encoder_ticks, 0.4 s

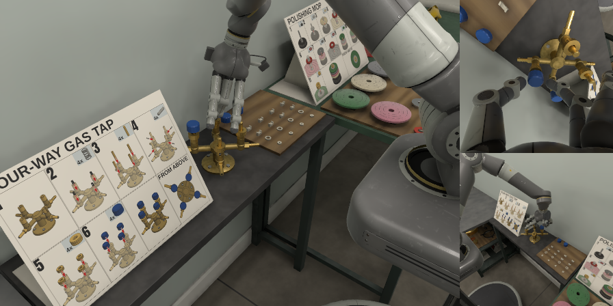R joints -25 43 -51 105 -99 -67 4, 630 -63 151, 19 24 -95, -72 69 3, 39, tips 0 -32 176, 30 122 159, 0 30 178, -30 122 159. Torso joints 758. Base. Camera 8 666 727, 49 -62 -61, -79 -62 0
1765,2536,1465,3248,923,1289,2096,39,0,-32,176,30,122,159,0,30,178,-30,122,159,758,0,0,2048

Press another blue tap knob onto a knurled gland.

1768,2508,1439,3221,891,1257,2166,39,0,-32,176,30,125,157,0,29,178,-30,124,157,758,0,0,2048
